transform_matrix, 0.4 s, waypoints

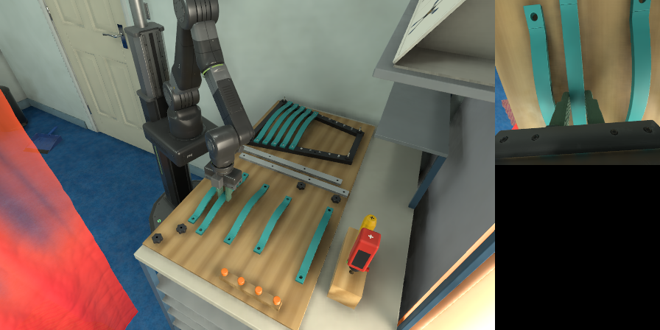R 506 -153 40, 0 0 -100, 95 30 0, 21. Base. Camera 1010 -538 745, -53 52 -67, 69 72 1
matrix: -0.302 0.953 0.002 0.506 0.953 0.302 -0.003 -0.153 -0.003 0.001 -1.000 0.040; gripper: 0.021
base: 0.000 0.000 0.000

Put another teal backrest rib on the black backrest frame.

matrix: -0.300 0.954 0.001 0.505 0.954 0.300 0.006 -0.145 0.006 0.003 -1.000 0.089; gripper: 0.000
